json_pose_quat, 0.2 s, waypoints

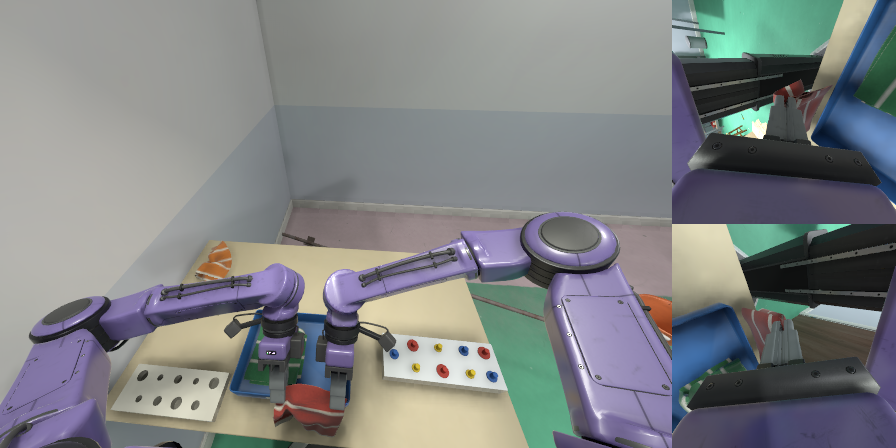R 209 6 990, -68 2 -74, -74 3 68, 4. L 212 121 993, -68 -2 -73, 73 -2 -68, 4. Base. Head 3 44. Camera 132 4 1537, 72 4 -70, 5 -100 0
{"right": {"position": [0.209, 0.006, 0.990], "rotation": [0.253, 0.646, -0.671, -0.261], "gripper": 0.004}, "left": {"position": [0.212, 0.121, 0.993], "rotation": [0.251, -0.661, -0.654, 0.269], "gripper": 0.004}, "base": [0.000, 0.000, 0.000], "head": [0.053, 0.769]}

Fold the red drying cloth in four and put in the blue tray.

{"right": {"position": [0.189, 0.007, 0.978], "rotation": [0.265, 0.641, -0.667, -0.271], "gripper": 0.005}, "left": {"position": [0.192, 0.122, 0.982], "rotation": [0.266, -0.658, -0.648, 0.277], "gripper": 0.003}, "base": [0.000, 0.000, -0.001]}
